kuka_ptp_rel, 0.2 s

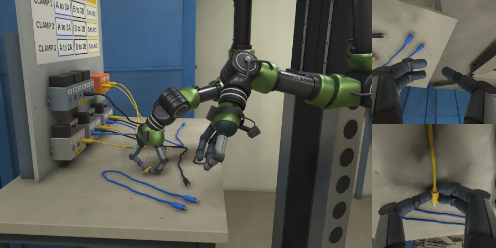R joints -20 -10 95 -35 -60 -103, 456 -130 0, 13 15 -98, -75 67 0, 7, tips 0 -12 127, 12 13 129, -12 13 130. L joints -16 -20 123 -39 -80 -87, 430 189 132, 37 -13 -92, 34 94 0, 26, tips 0 22 129, 12 -21 131, -12 -21 130. Torso joints 770. Base. Camera 764 797 405, -41 -88 -25, -91 43 1

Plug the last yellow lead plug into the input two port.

R: PTP_REL {A1 -0.21, A2 0.01, A3 1.40, A4 0.57, A5 -1.04, A6 -1.22}
R: GRIP(0.0)
L: PTP_REL {A1 0.00, A2 -0.05, A3 0.04, A4 0.00, A5 0.02, A6 0.01}
